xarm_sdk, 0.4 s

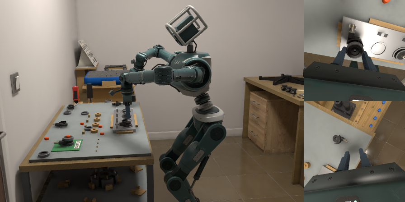R 365 -317 174, 26 -32 -91, -76 -64 0, 30. L 421 212 99, 0 0 -100, 0 -100 0, 48. Base. Camera 448 1873 585, -9 -97 -24, -99 10 -2
right.set_servo_cartesian([365.3, -316.7, 173.6, 179.8, -24.5, -49.8])
right.set_gripper_position(228)
left.set_servo_cartesian([421.5, 212.3, 99.2, 179.8, 0.2, -0.1])
left.set_gripper_position(371)
base.move(0.0, 0.0, 0.0)

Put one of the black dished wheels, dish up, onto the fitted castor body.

right.set_servo_cartesian([365.6, -316.8, 173.4, 179.8, -24.5, -49.8])
left.set_servo_cartesian([420.2, 212.6, 84.1, 179.8, 0.2, -0.1])
left.set_gripper_position(295)
